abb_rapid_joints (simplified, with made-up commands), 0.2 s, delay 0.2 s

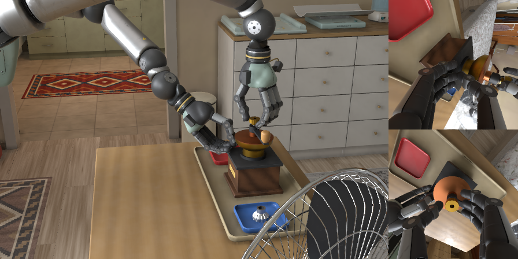R joints 114 28 -138 68 -63 32 -164, 662 -333 195, 0 0 -100, 40 -92 0, 38, tips 0 -29 145, 23 23 146, 0 26 147, -23 23 146. L joints 82 -4 -115 74 -15 -23 -73, 622 -268 102, 50 -61 -61, 38 -48 79, 0, tips 0 16 144, 23 -1 146, 0 2 141, -23 -1 145. Torso joints 826. Base. Camera -12 -1372 663, 40 83 -38, 90 -44 -1
T_ROB_R: MoveAbsJ [113.9,27.6,-137.6,68.0,-63.4,31.9,-164.5], v10, fine, tool0;
T_ROB_R: g_MoveTo 37.6;
T_ROB_R: Set_thumb [0.0,-29.4,145.4];
T_ROB_R: Set_index [23.0,23.0,146.4];
T_ROB_R: Set_middle [0.0,25.9,147.2];
T_ROB_R: Set_ring [-23.0,23.5,146.4];
T_ROB_L: MoveAbsJ [82.2,-3.8,-115.2,74.1,-14.5,-23.2,-73.0], v10, fine, tool0;
T_ROB_L: g_MoveTo 0.0;
T_ROB_L: Set_thumb [0.0,16.1,144.2];
T_ROB_L: Set_index [23.0,-1.4,145.5];
T_ROB_L: Set_middle [0.0,2.1,141.3];
T_ROB_L: Set_ring [-23.0,-0.9,145.3];
Set_torso [825.9];
Set_base [0.0,0.0,0.0];

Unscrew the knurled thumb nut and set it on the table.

T_ROB_R: MoveAbsJ [113.2,27.8,-136.2,67.2,-64.6,31.3,-159.2], v30, fine, tool0;
T_ROB_R: g_MoveTo 36.6;
T_ROB_R: Set_thumb [0.0,-27.7,144.4];
T_ROB_R: Set_index [23.0,25.8,146.3];
T_ROB_R: Set_middle [0.0,26.3,146.2];
T_ROB_R: Set_ring [-23.0,25.1,146.6];
T_ROB_L: MoveAbsJ [81.4,-4.2,-115.7,72.9,-13.9,-22.7,-73.5], v30, fine, tool0;
T_ROB_L: g_MoveTo 5.8;
T_ROB_L: Set_thumb [0.0,13.3,143.4];
T_ROB_L: Set_index [23.0,-3.3,146.5];
T_ROB_L: Set_middle [0.0,-9.9,146.1];
T_ROB_L: Set_ring [-23.0,-3.3,146.5];
Set_base [0.0,0.1,0.0];
